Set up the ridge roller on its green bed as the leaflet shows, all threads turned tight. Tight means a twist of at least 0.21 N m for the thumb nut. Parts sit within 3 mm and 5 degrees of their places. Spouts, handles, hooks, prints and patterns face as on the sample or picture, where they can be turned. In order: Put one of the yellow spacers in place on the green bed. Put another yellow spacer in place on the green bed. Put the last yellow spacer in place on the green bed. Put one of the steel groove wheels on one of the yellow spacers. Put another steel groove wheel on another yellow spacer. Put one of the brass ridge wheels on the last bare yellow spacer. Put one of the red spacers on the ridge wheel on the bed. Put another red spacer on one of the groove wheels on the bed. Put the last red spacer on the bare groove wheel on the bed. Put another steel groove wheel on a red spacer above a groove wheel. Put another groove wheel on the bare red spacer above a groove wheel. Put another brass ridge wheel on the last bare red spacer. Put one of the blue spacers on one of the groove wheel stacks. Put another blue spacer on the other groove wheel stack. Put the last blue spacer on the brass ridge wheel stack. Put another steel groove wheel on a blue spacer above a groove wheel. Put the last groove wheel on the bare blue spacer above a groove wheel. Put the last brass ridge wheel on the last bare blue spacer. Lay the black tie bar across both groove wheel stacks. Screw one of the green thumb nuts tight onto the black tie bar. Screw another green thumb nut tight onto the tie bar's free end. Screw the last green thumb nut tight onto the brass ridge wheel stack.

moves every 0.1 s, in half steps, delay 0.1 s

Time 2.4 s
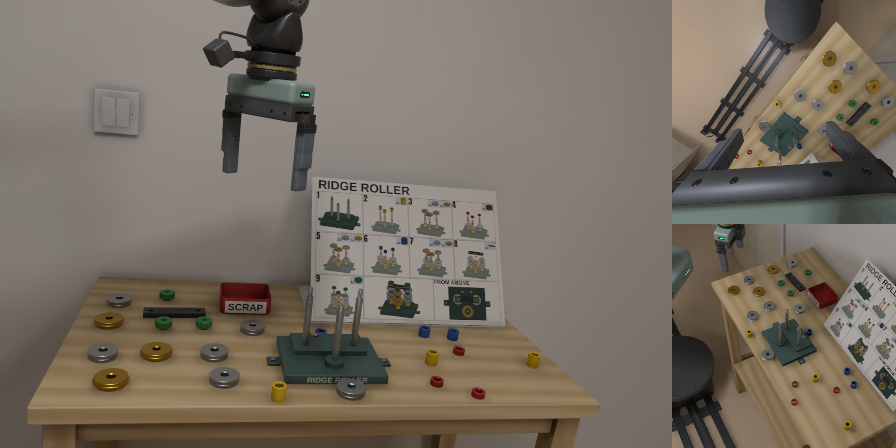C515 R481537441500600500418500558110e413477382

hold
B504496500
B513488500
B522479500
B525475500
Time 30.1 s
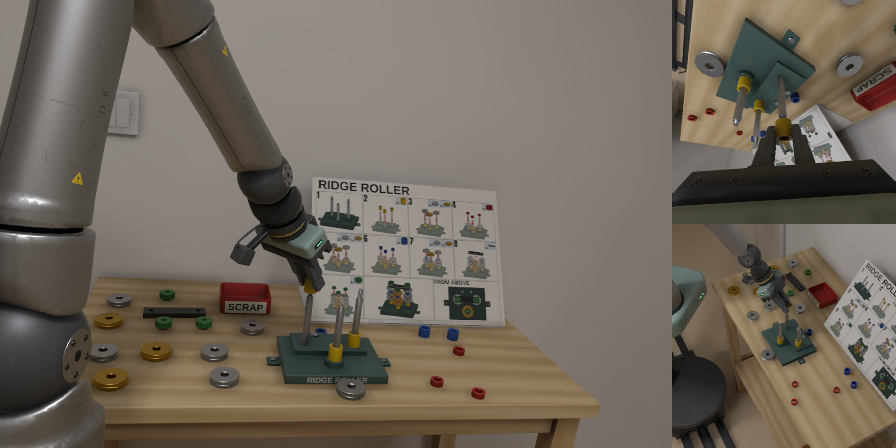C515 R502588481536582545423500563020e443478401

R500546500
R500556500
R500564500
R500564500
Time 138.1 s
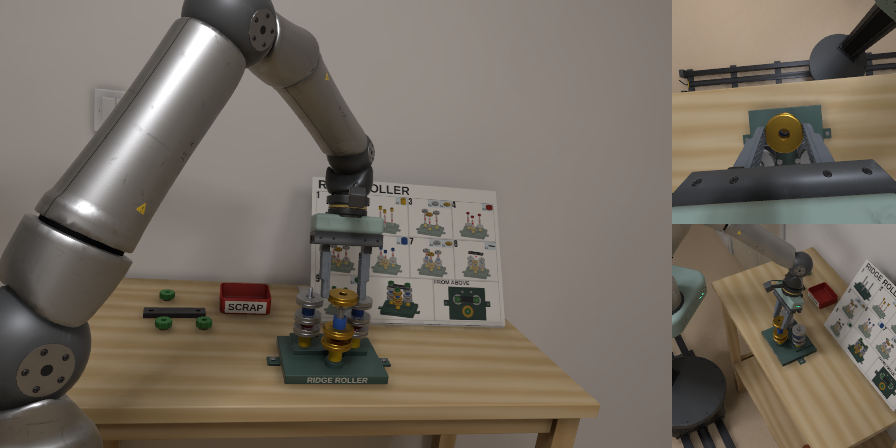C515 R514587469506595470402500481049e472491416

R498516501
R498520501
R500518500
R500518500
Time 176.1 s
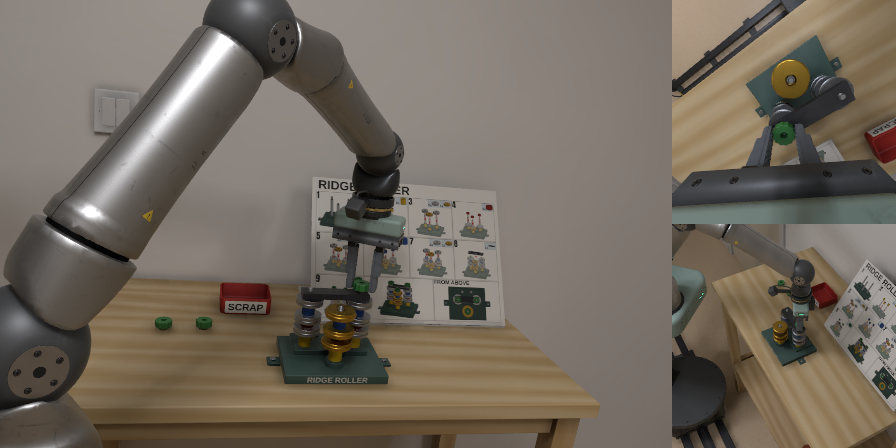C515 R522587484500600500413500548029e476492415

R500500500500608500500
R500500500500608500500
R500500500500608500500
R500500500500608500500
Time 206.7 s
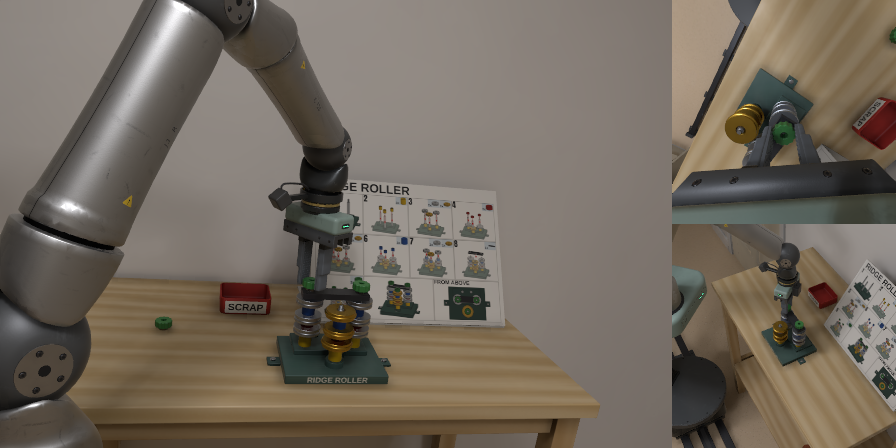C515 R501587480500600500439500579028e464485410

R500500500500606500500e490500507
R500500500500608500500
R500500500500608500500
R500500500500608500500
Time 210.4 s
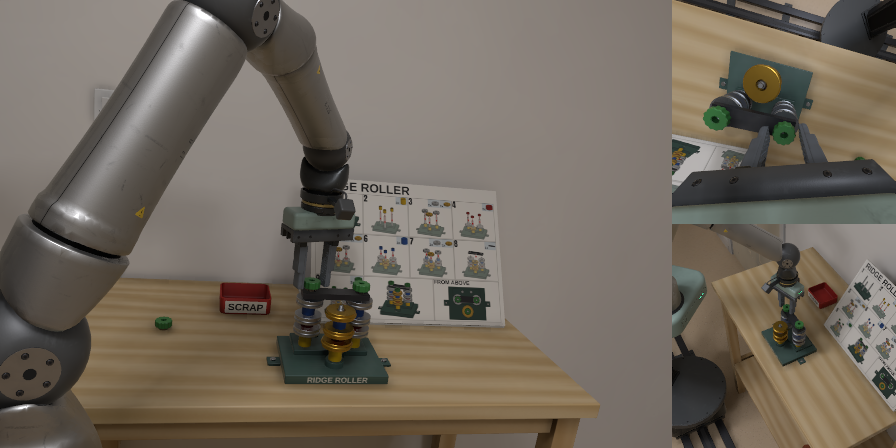C515 R501587480500600500425500434038e474487404

R500500500500392500500
R500502500500392500500
R500502500500392500500e532512483
R500500500500400500500
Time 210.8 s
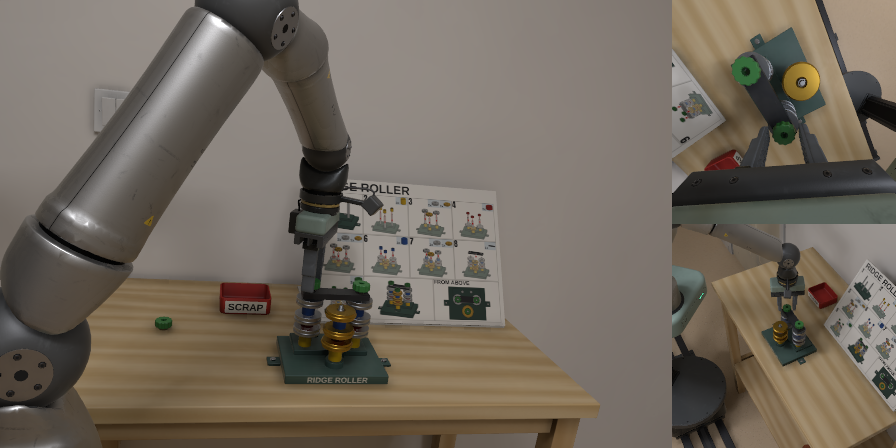C515 R501587480500600500509500400038e480489402

R500500500500440500500
hold
R500500500500498500500
R502500499500500500480
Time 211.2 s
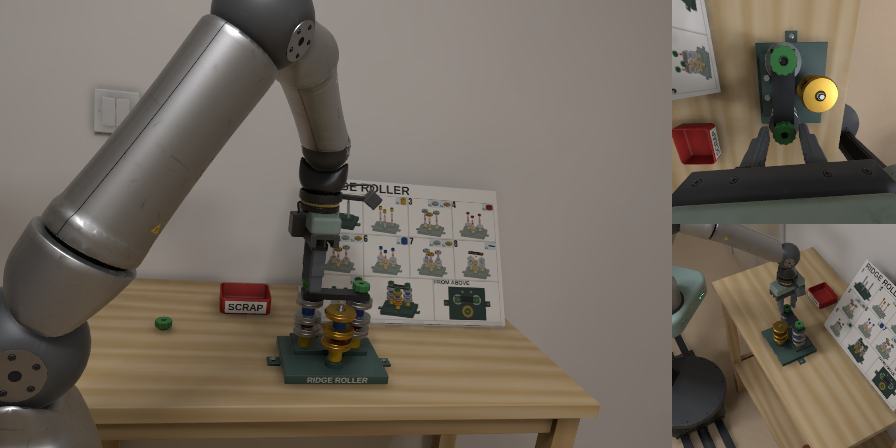C515 R501587480500600500526500403038e482490401

hold
hold
hold
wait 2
R500500500500546500500
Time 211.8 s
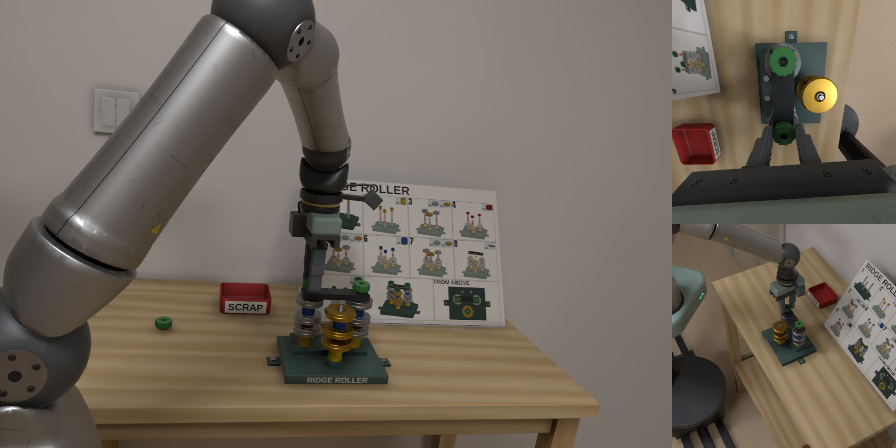C515 R501587480500600500526500403029e482490401

R500500500500594500500
R500500500500608500500
R500500500500606500500
R500500500500606500500
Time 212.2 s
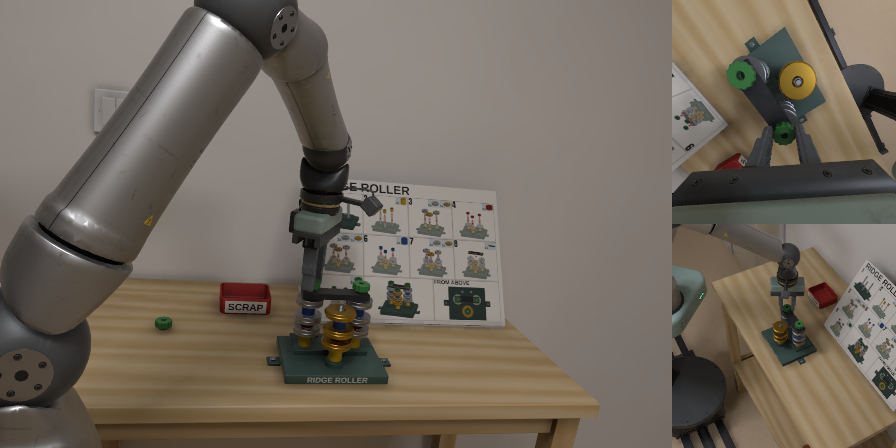C515 R501587480500600500443500418029e476487403

R500500500500608500500
R500500500500608500500
R500500500500608500500
R500500500500608500500
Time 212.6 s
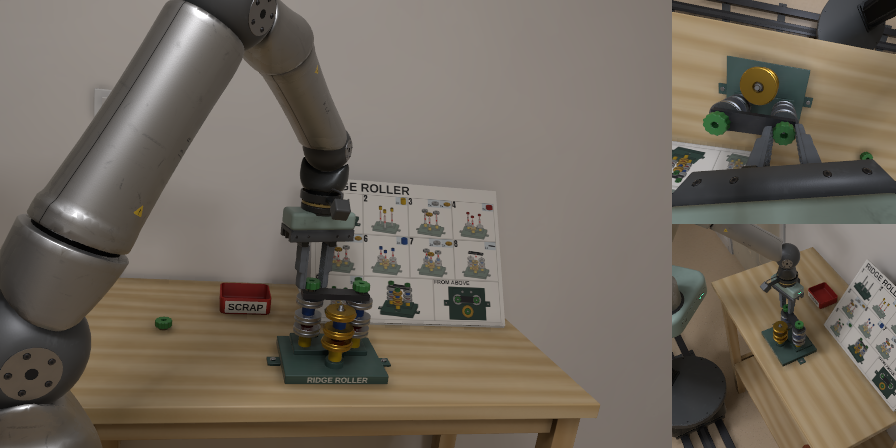C515 R501587480500600500403500477029e471486406

R500500500500608500500
R500500500500608500500
R500500500500606500500
R500500500500608500500
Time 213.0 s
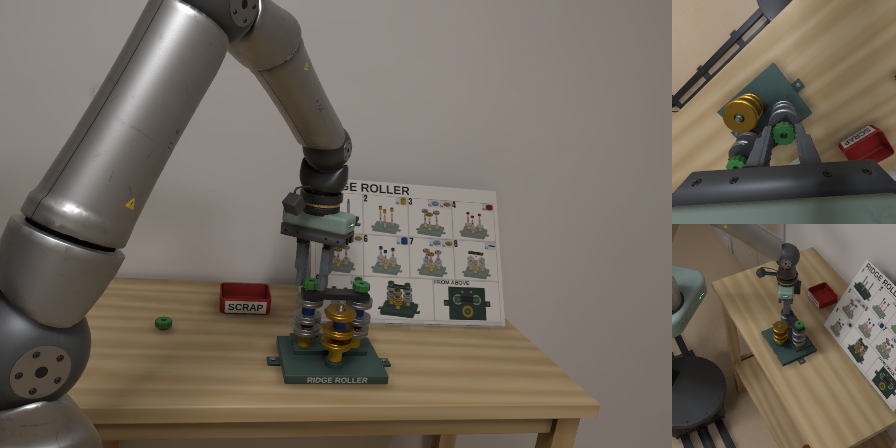C515 R501587480500600500418500557029e466485409

R500500500500608500500e490498507
R500500500500608500500
R500500500500608500500
R500500500500608500500
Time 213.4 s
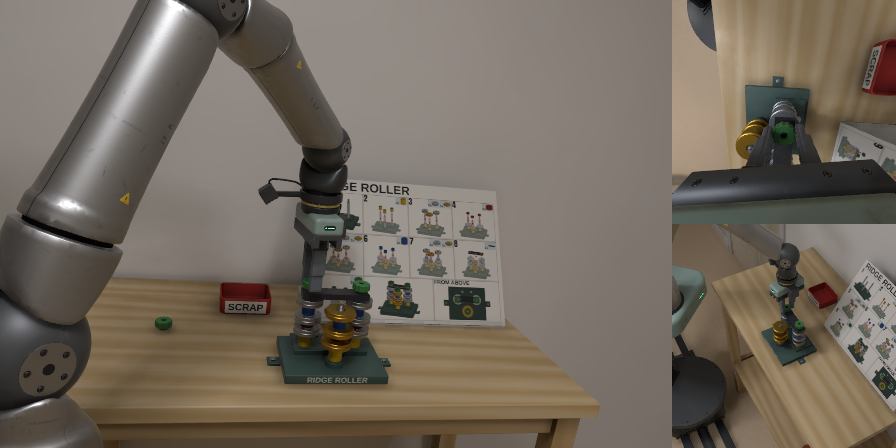C515 R501587480500600500487500599029e463485410

R500500500500608500500
R500500500500608500500
R500500500500606500500
R500500500500606500500
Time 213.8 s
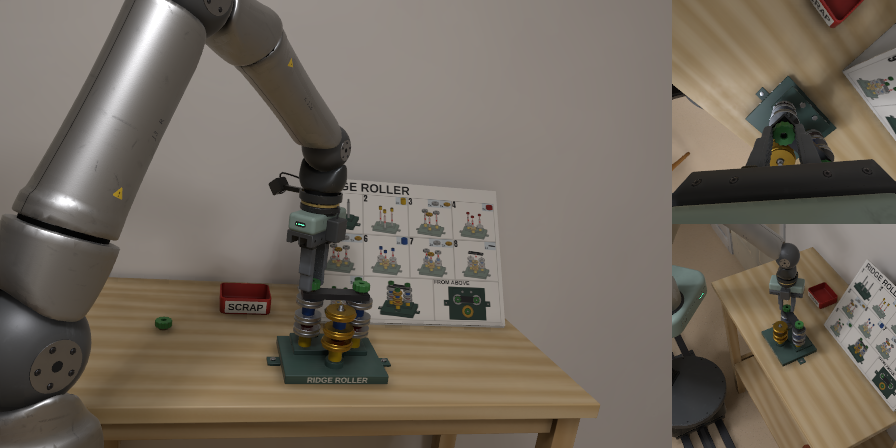C515 R501587480500600500564500577029e459485413

R500500500500608500500
R500500500500608500500
R500500500500600500510
R500500500500562500509
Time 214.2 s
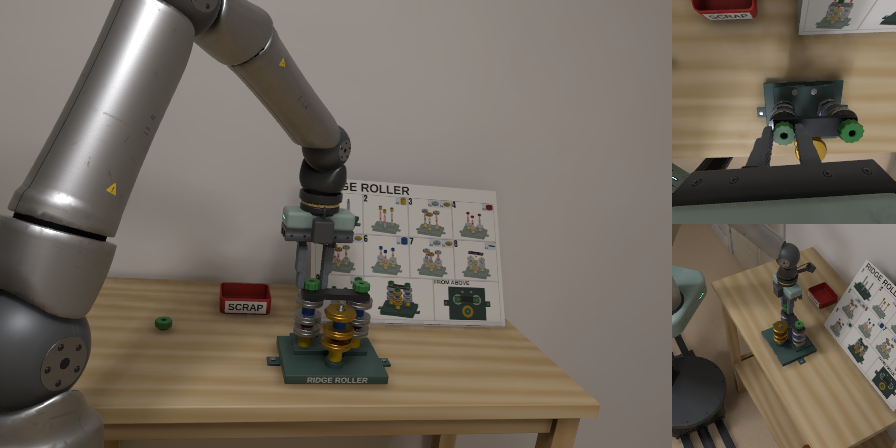C515 R501587480500600500600500506030e456485415

hold
hold
R500500500500500500500
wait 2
R500500500500454500500
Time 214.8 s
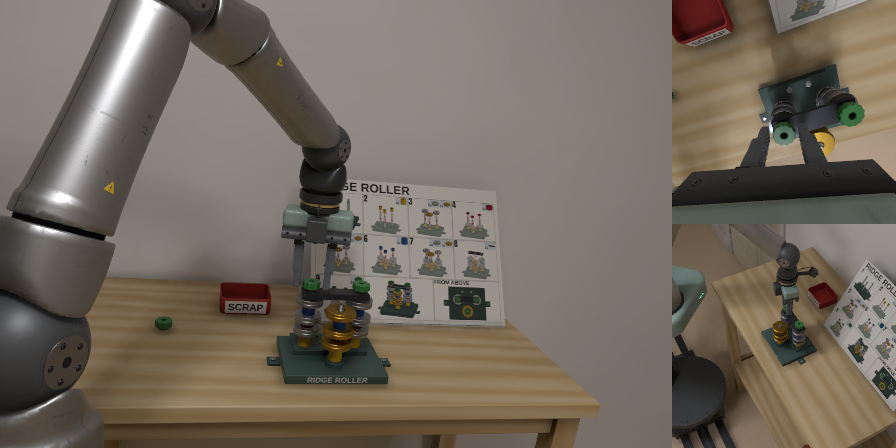C515 R501587480500600500600500497038e455485416

R500500500500408500500
R500500500500394500500
R500500500500396500500
R500500500500394500500
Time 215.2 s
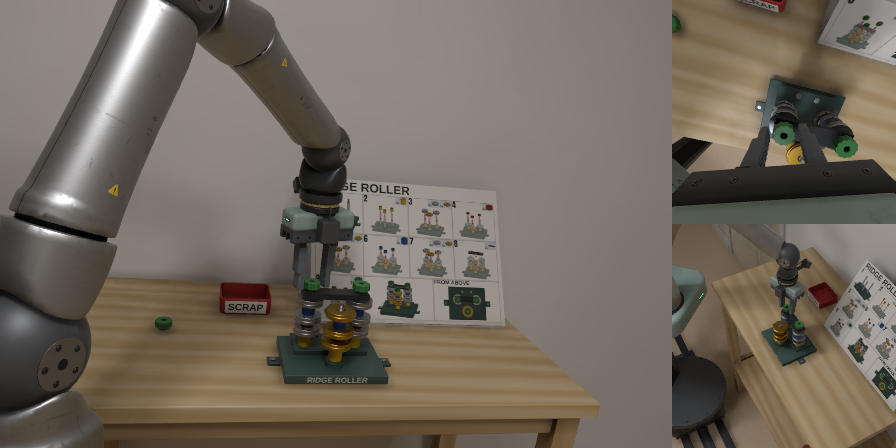C515 R501587480500600500575500566038e458485414

R500500500500394500500e523500486
R500500500500394500500
R502500499500394500500
R500500500500394500500
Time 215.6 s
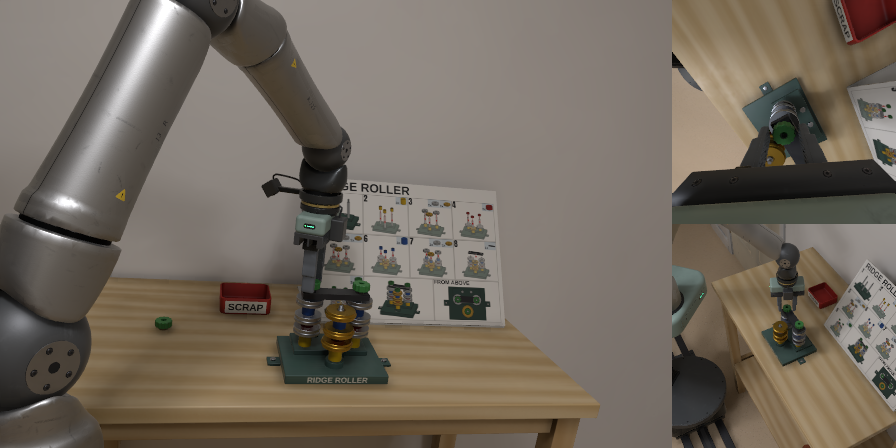C515 R501587480500600500503500600038e463485411

R500500500498396501500
R500500500498394501500
R498500501500394500500
R499500498500394500500
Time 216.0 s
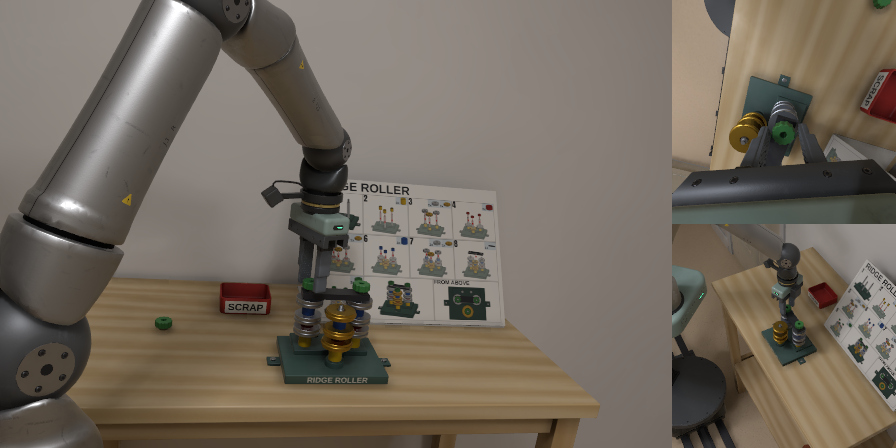C515 R501587480500600500422500563038e466485409

R500500500500394500500
R500502500500394500500
R500500500500396500500
R500500500500396500500
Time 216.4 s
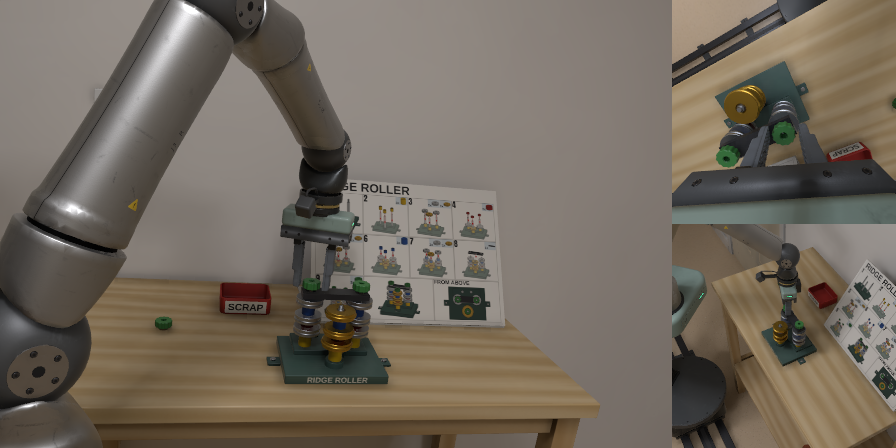C515 R501587480500600500400500496038e470486407

R500500500500394500500e527508487
R500500500500394500500
R502500499500394500500
R500500500500394500500
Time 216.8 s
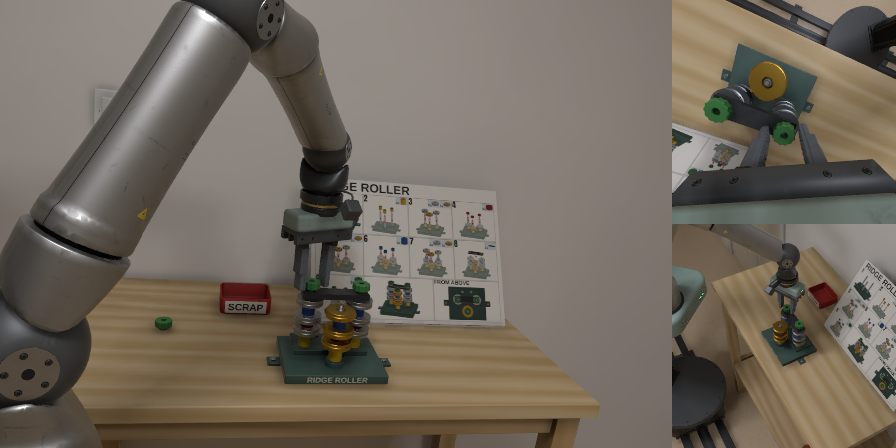C515 R501587480500600500435500424038e475487404

R500500500500402500500
R500500500500440500500
hold
R500500500500498500500
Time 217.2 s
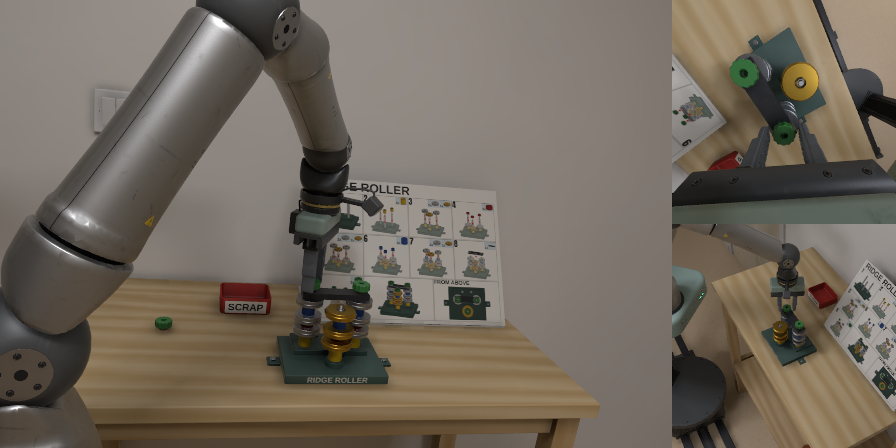C515 R501587480500600500476500403038e478488402

R500500500500500500480
hold
hold
hold
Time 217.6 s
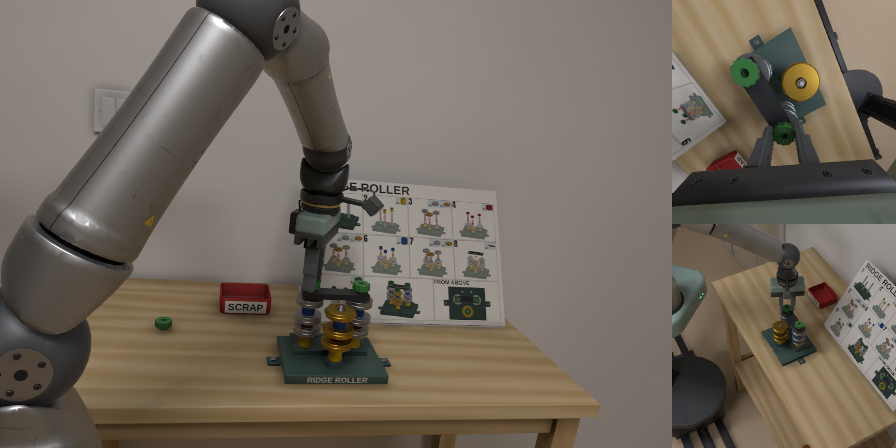C515 R501587480500600500477500403027e478488402

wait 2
R498500501500546500500
R498500501500594500500
R498500501500606500500
R500500500500608500500
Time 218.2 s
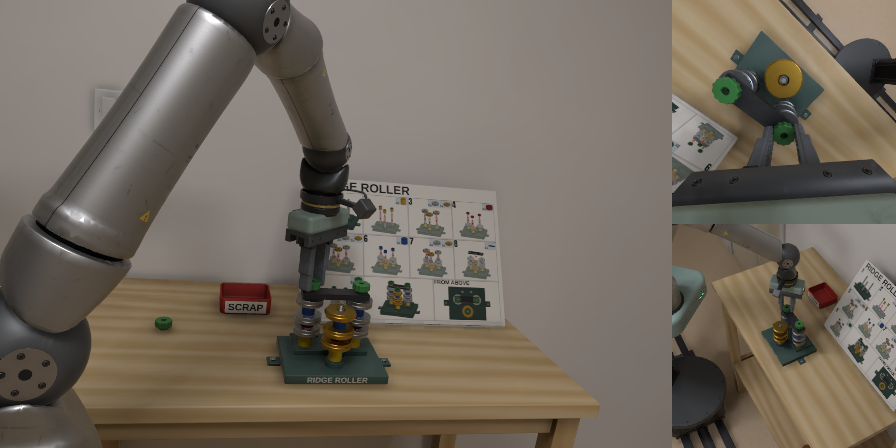C515 R501587480500600500429500430027e474487404

R500500500500608500500
R500500500500608500500
R500500500500608500500
R500500500500606500500
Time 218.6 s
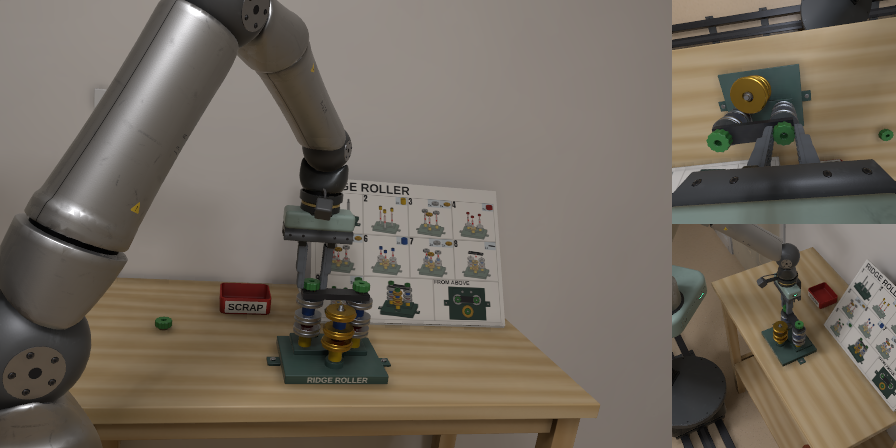C515 R501587480500600500400500506027e469486407

R500500500500606500500
R500500500500608500500
R500500500500608500500
R500500500500608500500e490500507
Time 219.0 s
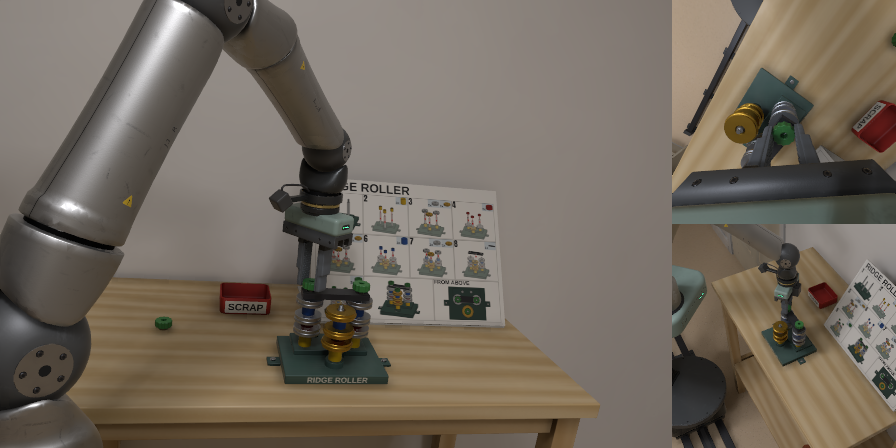C515 R501587480500600500437500578027e465485410

R500500500500606500500
R500500500500608500500
R500500500500608500500
R500500500500606500500
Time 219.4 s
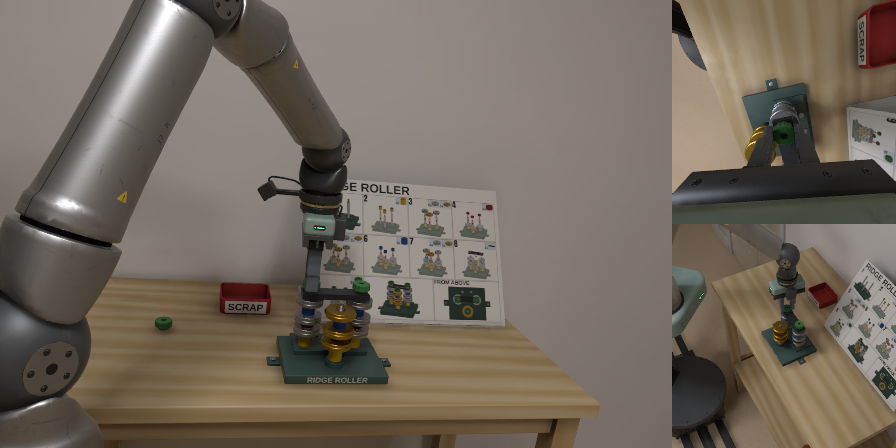C515 R501587480500600500515500599027e462485411

R500500500500606500500
R500500500500608500500
R500500500500608500500
R500500500500604500500
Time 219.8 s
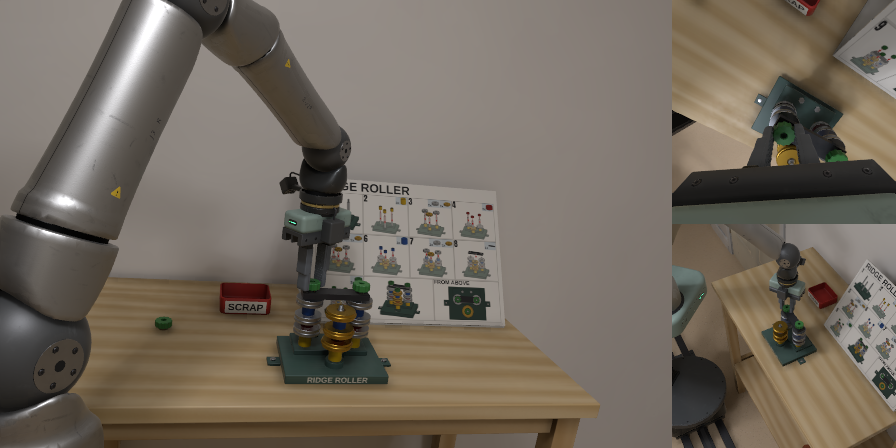C515 R501587480500600500583500556027e458485414

R500500500500586500500
R500500500500562500500
R499500498500536500500
hold
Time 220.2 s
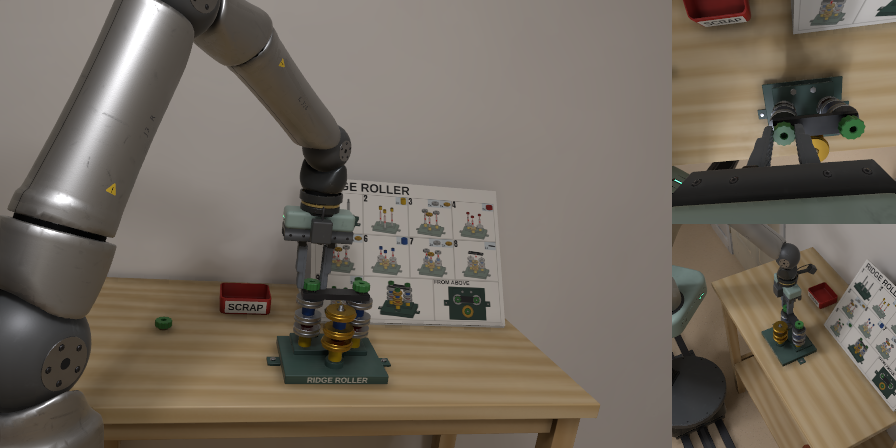C515 R501587480500600500599500513028e456485415

hold
R500500500500504500510
hold
hold
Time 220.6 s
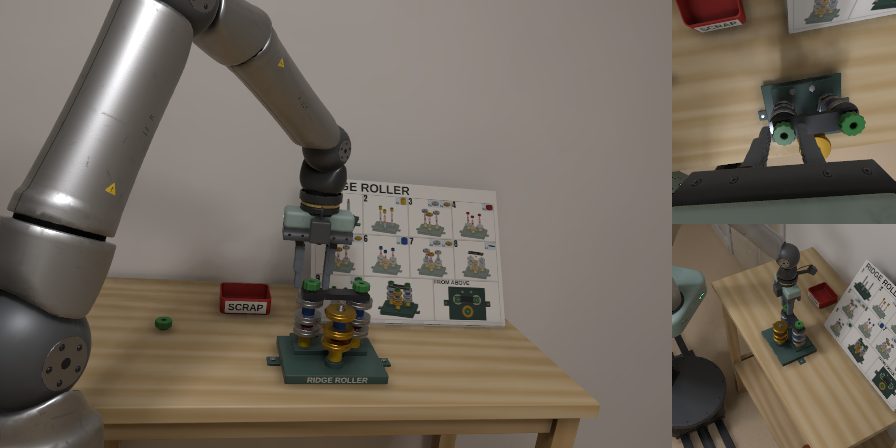C515 R501587480500600500599500511038e456485415

hold
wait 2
R500474500500498500510
R492454501500488500500
R466470507500454500500
